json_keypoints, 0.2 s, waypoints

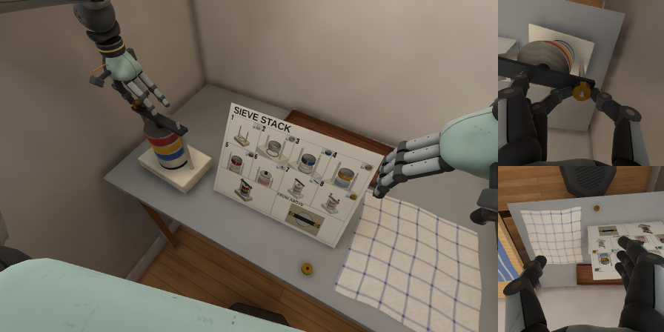R 354 -196 394, 1 0 -100, 24 97 0, 112, tips 0 -65 145, 23 64 147, 0 64 147, -23 64 147. L 600 474 258, 0 0 -100, 16 99 0, 23, tips 0 22 144, 23 -78 144, 0 -18 146, -23 -89 140. Base. Camera 127 19 690, 59 14 -80, 24 -97 0
{"right": {"points": [353.2, -195.8, 514.3, 338.4, -259.9, 394.2, 370.4, -132.0, 394.4], "thumb": [0.0, -65.2, 144.8], "index": [23.0, 63.6, 147.2], "middle": [0.0, 64.4, 146.6], "ring": [-23.0, 64.0, 146.6]}, "left": {"points": [600.2, 474.7, 377.6, 603.9, 495.2, 257.5, 596.9, 453.0, 257.8], "thumb": [0.0, 22.4, 144.3], "index": [23.0, -78.3, 144.4], "middle": [0.0, -18.1, 145.6], "ring": [-23.0, -88.6, 140.3]}, "base": [0.0, 0.0, 0.000]}

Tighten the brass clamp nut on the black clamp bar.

{"right": {"points": [353.5, -196.1, 514.1, 338.7, -260.3, 393.9, 370.8, -131.9, 394.2], "thumb": [0.0, -65.6, 144.7], "index": [23.0, 64.0, 147.1], "middle": [0.0, 64.3, 146.6], "ring": [-23.0, 64.1, 146.5]}, "left": {"points": [600.2, 474.2, 378.0, 608.6, 484.5, 257.9, 591.4, 462.5, 258.1], "thumb": [0.0, 6.8, 138.5], "index": [23.0, -78.4, 144.4], "middle": [0.0, 2.9, 137.2], "ring": [-23.0, -89.3, 140.1]}, "base": [0.2, 0.0, 0.000]}
